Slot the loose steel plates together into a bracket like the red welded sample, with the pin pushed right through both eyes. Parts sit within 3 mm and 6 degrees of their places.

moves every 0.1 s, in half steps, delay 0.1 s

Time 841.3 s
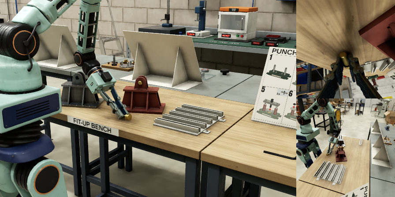C517 R476614569556568452565500576015e449486570

hold
hold
hold
hold
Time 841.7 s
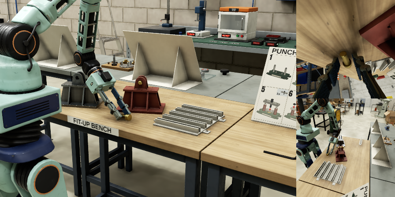C517 R476614569556568452565500576038e449486570

hold
hold
R502496499504500505500
R505492496509500511500
R508488491515500519500
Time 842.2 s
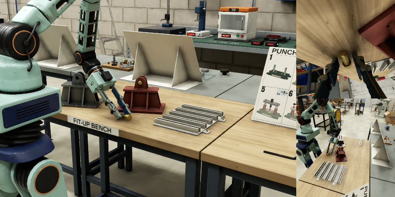C517 R477613568553571454565500576038e450483566

R510490490521500524500
R511494489524500527500
R511496489524502527500
R511500489524502527500
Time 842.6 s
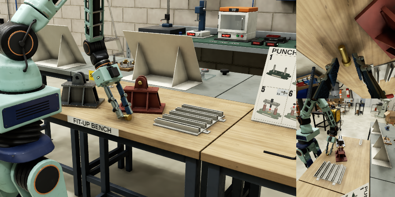C517 R479611566538586467565500576038e452473550

R513500490525500529500
R514500489525500529500
R514500489524500527500
R514500489524500527500
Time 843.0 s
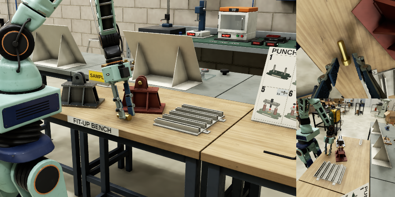C517 R482611563518597484565500576038e456469532

R513496490525500526500
R513496490522500521500
R509498493516500518500
R505502496509500511500
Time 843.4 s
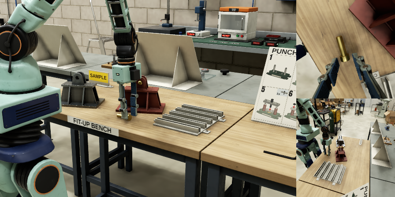C517 R484611561502600499565500576038e461471515

hold
hold
hold
R497510500500500500497
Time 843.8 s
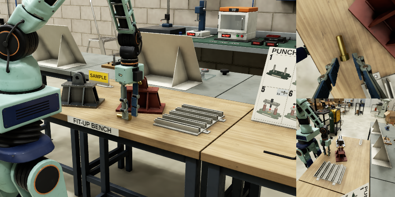C517 R485611561500600500565500576038e462471513

R494518499
R496514501
hold
hold
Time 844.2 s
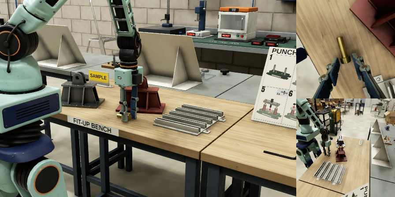C517 R484614561500600500565500576035e463473515

hold
hold
hold
R500500500500500500465
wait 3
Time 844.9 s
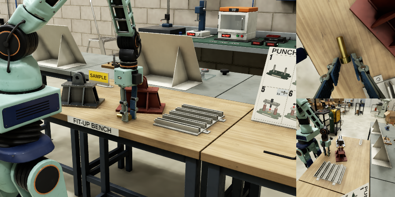C517 R484613561500600500565500576024e463472515

hold
hold
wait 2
R497480502500502500500
R489460506500506500500
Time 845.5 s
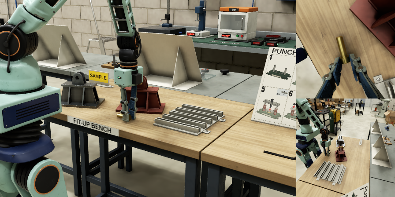C517 R484613561500600500565500576024e462472514

R467444516501516502500e458466492
R444442528501528502500e447460500
R430448534501534502500e441460512
R425456538502536503500e441462518
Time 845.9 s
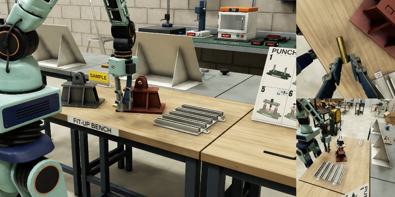C517 R475602566500600501576499565024e451463515

R424464539504536505500
R424468539504538505500
R424472539502538503500
R424474539502536503500
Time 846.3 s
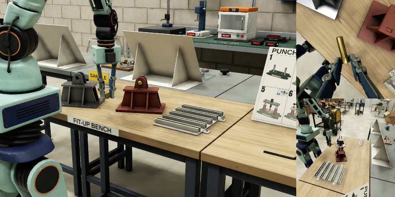C517 R458594574500600503591499541024e437456520

R424474539505536504500
R424476539505538504500
R424478539504538502500
R424480539504536502500
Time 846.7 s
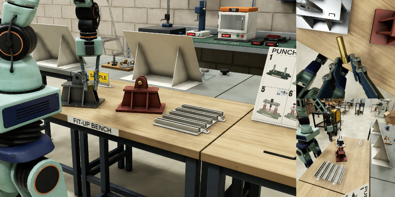C517 R441588582500600506599499514024e423452524

R425484538504536502500
R431490535502534503500
R446504529502526503500
R463514521503518500500
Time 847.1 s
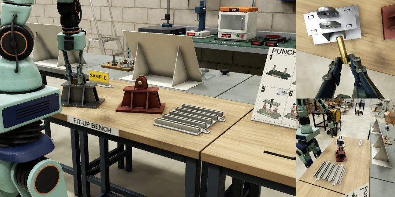C517 R426586590502600508599499488024e417451527

R482512509501510502500
R495504504
hold
hold
